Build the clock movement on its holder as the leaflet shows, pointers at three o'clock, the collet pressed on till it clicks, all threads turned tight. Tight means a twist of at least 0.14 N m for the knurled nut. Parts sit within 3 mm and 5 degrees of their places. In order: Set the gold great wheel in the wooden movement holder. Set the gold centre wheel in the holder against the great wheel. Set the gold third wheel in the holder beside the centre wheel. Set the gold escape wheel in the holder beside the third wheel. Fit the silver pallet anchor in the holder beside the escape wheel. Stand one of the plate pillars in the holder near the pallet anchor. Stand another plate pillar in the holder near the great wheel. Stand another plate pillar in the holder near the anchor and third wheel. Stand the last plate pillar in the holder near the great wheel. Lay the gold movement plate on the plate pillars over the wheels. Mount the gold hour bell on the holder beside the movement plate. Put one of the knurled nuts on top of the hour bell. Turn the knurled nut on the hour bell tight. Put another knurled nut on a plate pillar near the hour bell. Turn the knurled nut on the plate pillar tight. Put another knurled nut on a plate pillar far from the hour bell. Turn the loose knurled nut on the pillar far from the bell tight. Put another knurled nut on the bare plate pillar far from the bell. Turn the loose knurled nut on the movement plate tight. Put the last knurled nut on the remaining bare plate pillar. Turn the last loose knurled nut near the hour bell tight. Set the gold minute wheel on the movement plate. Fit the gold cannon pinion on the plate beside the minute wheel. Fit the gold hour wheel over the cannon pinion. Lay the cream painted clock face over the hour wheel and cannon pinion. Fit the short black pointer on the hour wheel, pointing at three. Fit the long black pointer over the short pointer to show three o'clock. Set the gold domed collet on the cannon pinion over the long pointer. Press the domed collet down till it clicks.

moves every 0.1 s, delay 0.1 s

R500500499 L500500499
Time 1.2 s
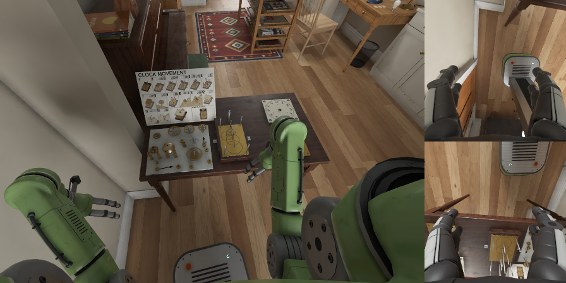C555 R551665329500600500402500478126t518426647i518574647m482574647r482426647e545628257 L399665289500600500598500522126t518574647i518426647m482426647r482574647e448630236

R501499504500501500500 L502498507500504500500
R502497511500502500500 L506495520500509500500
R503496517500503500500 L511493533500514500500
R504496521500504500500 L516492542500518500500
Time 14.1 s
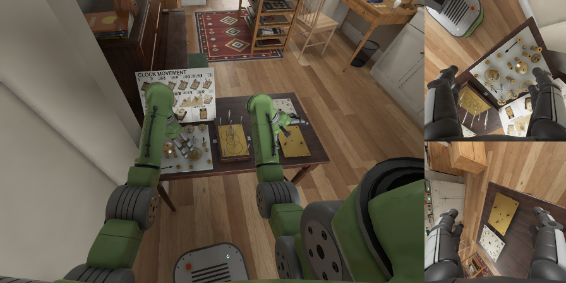C555 R582658373571569512439569461126t518426647i518574647m482574647r482426647e542627289 L460657356500600500416500554126t518574647i518426647m482426647r482574647e453614281

R495477520497477470500e494508486
R486475523497475468500e495508485
R475475525496472468500e496508483
R463477526495470467500e497508482
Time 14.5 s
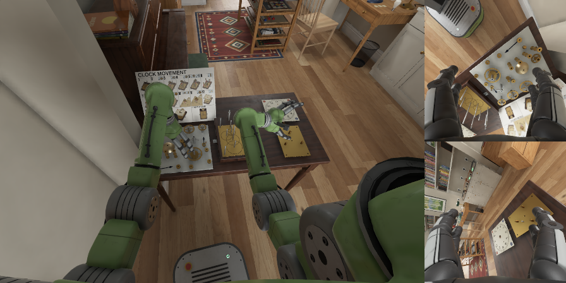C555 R581648383586535537490583445126t518426647i518574647m482574647r482426647e540631283 L460657356500600500416500554126t518574647i518426647m482426647r482574647e453614281

R452481526495468467500e498507482
R443487524495467468500e499506482 Le500505502
R441494520494468470500e501506483
R446501517493469473500e503505485
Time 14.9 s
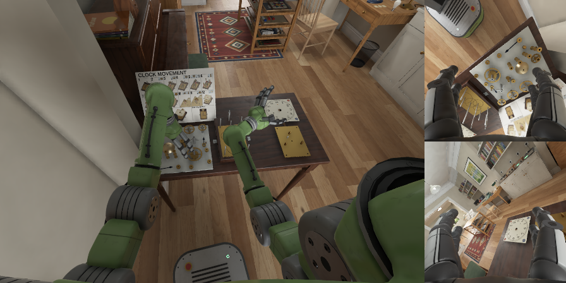C555 R561639395569501572552568449126t518426647i518574647m482574647r482426647e539633276 L460657356500600500416500554126t518574647i518426647m482426647r482574647e453615281

R454506514492471478500e505503486
R463511511492473482500e506500488 Le500500501
R470512507493474485500
R476508504494475488500
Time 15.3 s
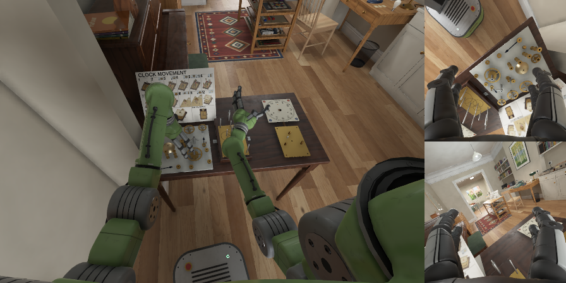C555 R540642403533493594588539472126t518426647i518574647m482574647r482426647e540635270 L460658356500600500416500554126t518574647i518426647m482426647r482574647e453616282

R482498503496476493500
R490486502498478498500
R498476500500480502500
R504470497500481504500e505499498
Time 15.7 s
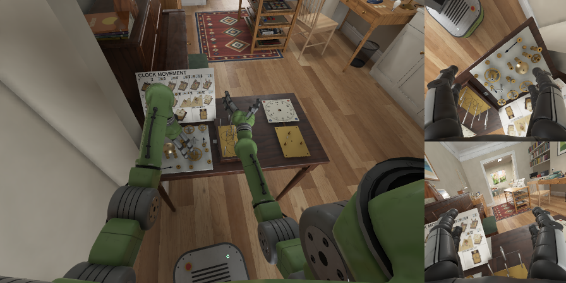C555 R530642405498497600596527502126t518426647i518574647m482574647r482426647e543634266 L460658356500600500416500554126t518574647i518426647m482426647r482574647e453616282

R507470493499482504500e505500499
R510474489496484502500e505499499
R512478484495485501500
R514483479493486499500
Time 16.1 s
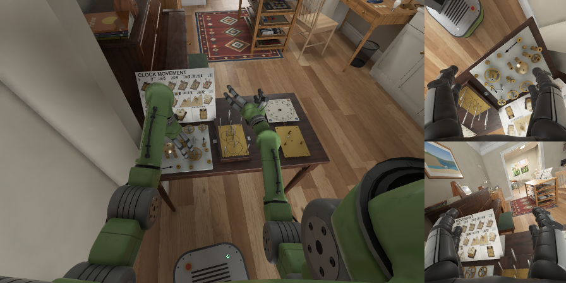C555 R532630402473499596591532526126t518426647i518574647m482574647r482426647e545633265 L460657356500600500416500554126t518574647i518426647m482426647r482574647e453615282

R517487476491487498500e504496499
R520492473489489496500e504498500
R522497470487491495500e504498499
R525501467485494494500e503496499
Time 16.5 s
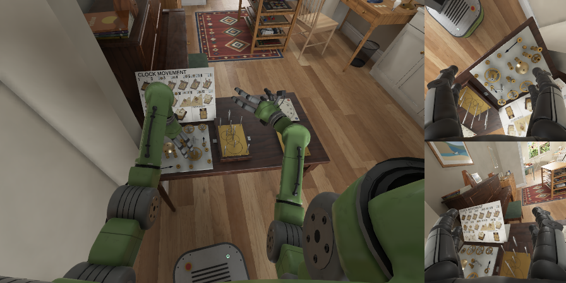C555 R538625392455513589586533539126t518426647i518574647m482574647r482426647e546631263 L460657356500600500416500554126t518574647i518426647m482426647r482574647e453615282

R529505465484496493500e503497499
R532507463483498491500e503496499
R535509460482500490500e503496499
R538510458481503490500e503496499
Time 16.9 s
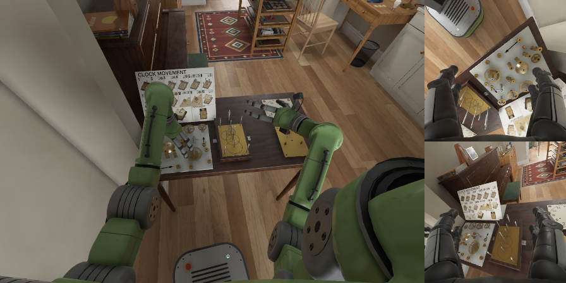C555 R550629377453537580587533536126t518426647i518574647m482574647r482426647e547630262 L460657356500600500416500554126t518574647i518426647m482426647r482574647e452615282

R540512458481504489500e504497500
R540514459481504487500e505497503
R539519465481499481500e509497509
R532527482483487475500e515498520
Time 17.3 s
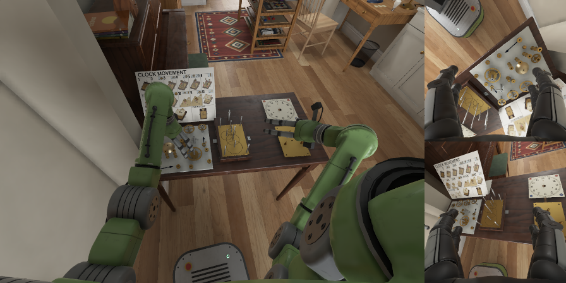C555 R568635359465564568594526524126t518426647i518574647m482574647r482426647e548629261 L459657356500600500416500554126t518574647i518426647m482426647r482574647e452615282

R519531503487475473500
R506528518490469476500
R499522522492467480500
R496518520493468482500
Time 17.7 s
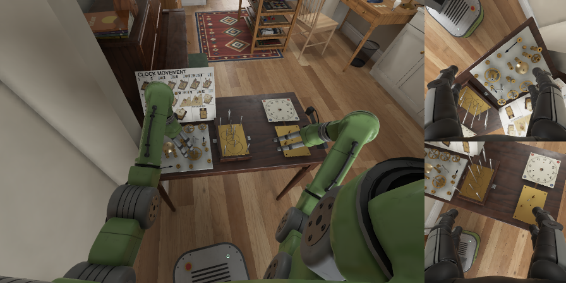C555 R577648358476586545587499550126t518426647i518574647m482574647r482426647e554627272 L459656356500600500416500554126t518574647i518426647m482426647r482574647e452615282

R494514518494470484500
R493510517495471485500
R493507516495472487500e501490528
R493505514495474489500e500488525
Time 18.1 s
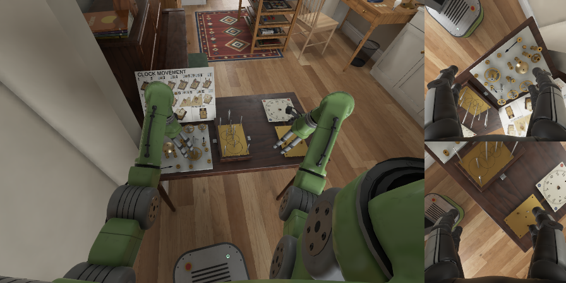C555 R575655366482595525553488584126t518426647i518574647m482574647r482426647e557625285 L459656356500600500416500554126t518574647i518426647m482426647r482574647e452615282

R493503513495476490500e498490524
R492502512495477491500e497492522
R492499510495479492500e496491521
R493498508496482493500e496491518
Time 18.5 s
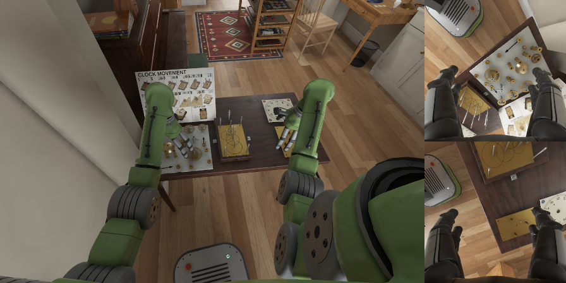C555 R573658372490599511516490598126t518426647i518574647m482574647r482426647e557621295 L459657356500600500416500554126t518574647i518426647m482426647r482574647e452615282

R493497507497484494500e496492516
R494497506497486495500e496493514
R495497505497488496500e497494512
R495497503498491497500e497495510
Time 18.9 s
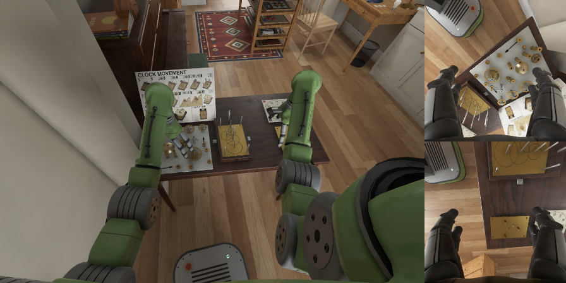C555 R571658375497600503490496599126t518426647i518574647m482574647r482426647e555618301 L460657356500600500416500554126t518574647i518426647m482426647r482574647e452615281

R496498502498493498500e498496507
R498498501499496499500e499497506
R498498499500498499500
hold
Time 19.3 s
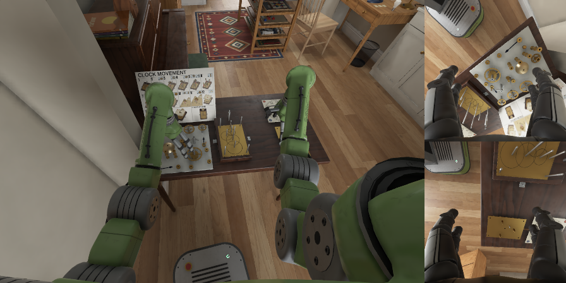C555 R569658377500600500479500598126t518426647i518574647m482574647r482426647e554616304 L460657356500600500416500554126t518574647i518426647m482426647r482574647e453615281

R499499499500500500500
hold
hold
R502502488t500504500i500496500m500496500r500504500 L494503484t500496500i500505500m500505500r500495500
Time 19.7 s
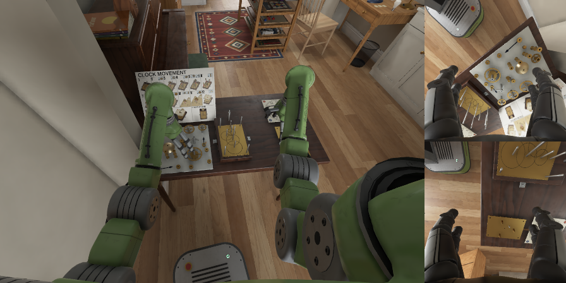C555 R569658377500600500478500598126t518426647i518574647m482574647r482426647e554616304 L460657356500600500416500554126t518574647i518426647m482426647r482574647e453615281

R504505477t500510500i500490500m500490500r500510500 L487507468t500490500i500510500m500510500r500490500
R505507468t500512500i500488500m500488500r500511500 L481510455t500488500i500512500m500512500r500488500
R506507464t500510500i500489500m500489500r500511500 L479510448t500490500i500511500m500511500r500489500
R506509464t500507500i500489500m500489500r500511500 L478512445t500493500i500511500m500511500r500489500
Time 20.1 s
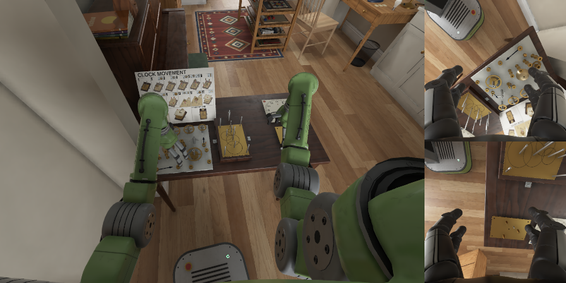C555 R571660369500600500478500598112t518436647i518564647m482564647r482436647e554620296 L455660344500600501416500554112t518564647i518436647m482436647r482564647e450620269

R507509467t500505500i500489500m500489500r500511500 L479513447t500495500i500511500m500511500r500489500
R506508473t500505500i500489500m500489500r500511500 L482511457t500495500i500511500m500511500r500489500
R504507479t500506500i500489500m500489500r500511500 L487508469t500494500i500511500m500511500r500489500
R502504488t500507500i500496500m500496500r500504500 L493505483t500492500i500511500m500511500r500489500
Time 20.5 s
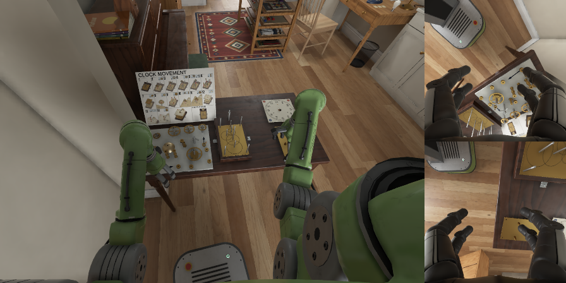C555 R574664356500600501478499598090t518444647i518550647m482550647r482449647e553624286 L447665324500600501416499554090t518556647i518450647m482450647r482550647e448626250

Rt500508500i500496500m500496500r500504500 Lt500491500i500511500m500511500r500489500
Ri500500499m500500499r500500499 Lt500491500i500512500m500512500r500488500
Rt500506500i500485499m500485499r500515499 Lt500491500i500512500m500512500r500488500
Rt500499500i500498500m500498500r500502500 Lt500492500i500512500m500512500r500488500
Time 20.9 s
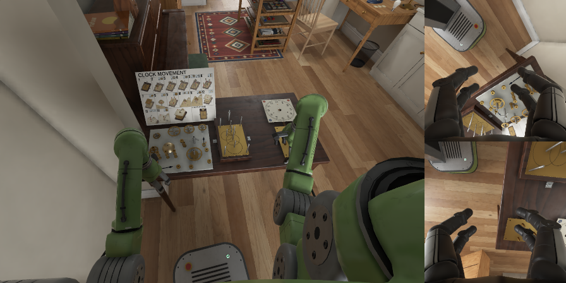C555 R574665353500600500478500598075t518453647i518544647m482544647r482455647e553625283 L445666320500600500416500554066t518545647i518463647m482463647r482537647e448626246

Rt500500499i500499500m500499500r500501500 Lt500489500i500513500m500513500r500487500
Rt500502499i500505500m500505500r500495500 Lt500488500i500506500m500506500r500494500
Rt500503500i500503500m500503500 Lt500488500i500506500m500506500r500495500 B504494498
Lt500494499i500502499m500502499r500498499 B511485496
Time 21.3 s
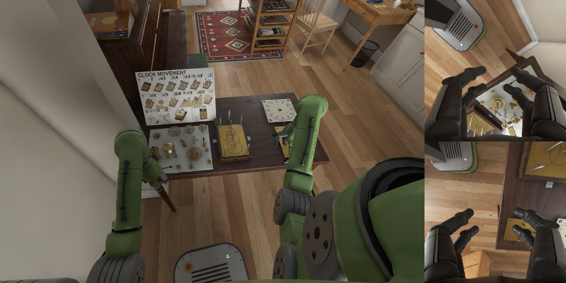C555 R574665353500600500478500598069t518455646i518541647m482541647r482459647e553625283 L445666320500600500416500554039t518532647i518477647m482477647r482523647e448626246

Lt500490497i500517495m500517495r500483495 B518475493
Lt500497500i500501500m500501500r500499500 B524466490
L505500504t500497501 B530459488
B534453487
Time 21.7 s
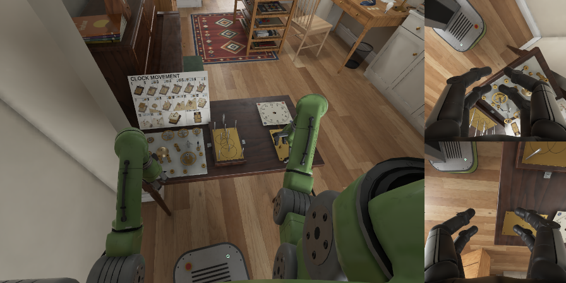C555 R576664354500600500478500598069t518457647i518542647m482542647r482458646e555625285 L446666321500600500416500554018t518521645i518487645m482487645r482514645e450626248

B536449485
Lr500501500 B538447485
B538447485
B536449485
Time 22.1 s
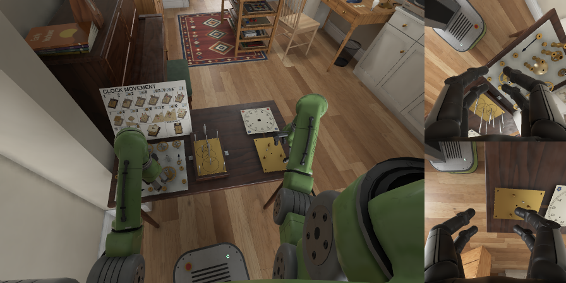C555 R574665353500600500478500598069t518457647i518542647m482542647r482458646e553625282 L445666319500600500416500554024t518521647i518480647m482480647r482520647e447626246

B533453486
B529459488
B524466490
B518475493
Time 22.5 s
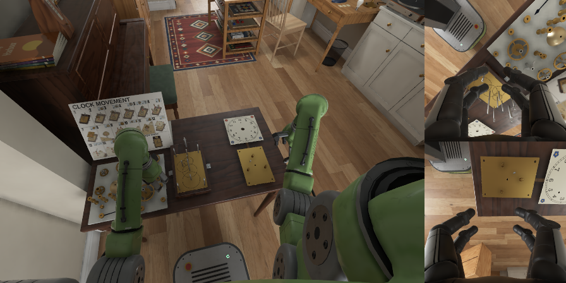C555 R574665352500600500478500598069t518457647i518542647m482542647r482458646e552625281 L445666319500600500416500554024t518521647i518480647m482480647r482520647e447626244

B511485496
hold
hold
hold
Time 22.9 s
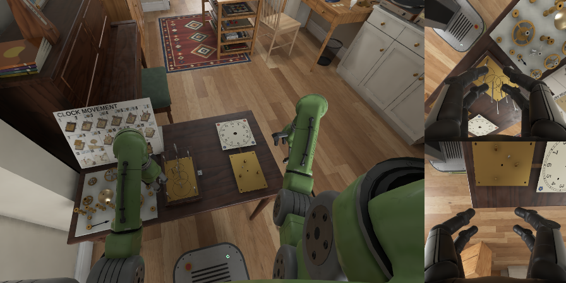C556 R573665352500600500478500598069t518457647i518542647m482542647r482458646e551625280 L444666318500600500416500554024t518521647i518480647m482480647r482520647e446626243

hold
hold
hold
hold
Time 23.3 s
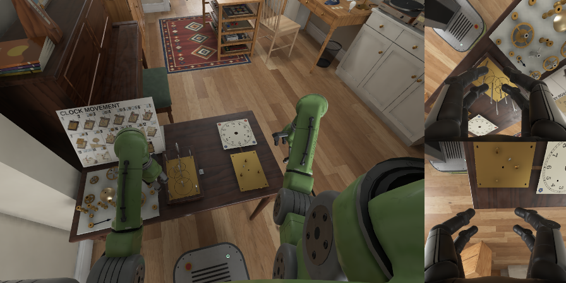C555 R575664353500600500478500598069t518457647i518542647m482542647r482458646e553625283 L445666320500600500416500554024t518521647i518480647m482480647r482520647e448626247

hold
hold
hold
L492507497500506500500
